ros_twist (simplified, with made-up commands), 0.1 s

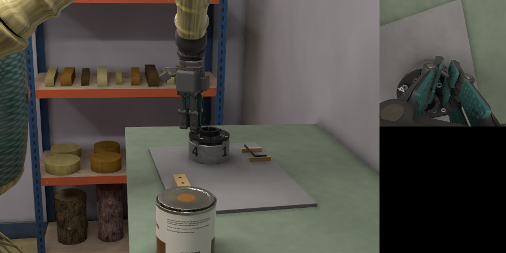R 612 124 97, 1 -1 -100, 55 83 0, 12. Base. Camera 300 -1291 517, 21 94 -29, 98 -21 2

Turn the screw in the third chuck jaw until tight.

twist: {linear: {x: -0.006, y: -0.037, z: 0.000}, angular: {x: 0.00, y: 0.02, z: 1.62}}
gripper: {position: 0.013}
cmd_vel: {linear: {x: 0.000, y: 0.000}, angular: {z: 0.00}}
